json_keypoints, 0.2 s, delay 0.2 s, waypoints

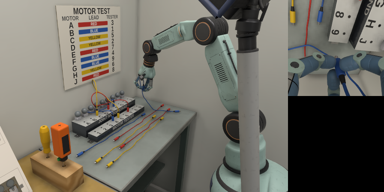R 516 -173 151, 22 -10 -97, 93 -28 24, 7, tips 0 -9 141, 12 7 132, -11 3 132. Base. Camera -106 853 587, 48 -79 -37, -85 -53 3
{"arm": {"points": [489.6, -160.3, 266.9, 503.7, -168.7, 147.3, 528.9, -176.4, 153.9], "thumb": [0.0, -8.9, 141.1], "index": [12.3, 6.9, 132.2], "middle": [-11.4, 2.8, 132.3]}, "base": [0.0, 0.0, 0.000]}

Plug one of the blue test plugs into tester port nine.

{"arm": {"points": [513.7, -169.2, 227.2, 538.5, -174.7, 109.5, 557.6, -175.4, 115.2], "thumb": [0.0, -5.1, 139.2], "index": [-0.4, 1.8, 123.5], "middle": [3.5, -0.3, 121.2]}, "base": [-0.1, -0.1, 0.000]}
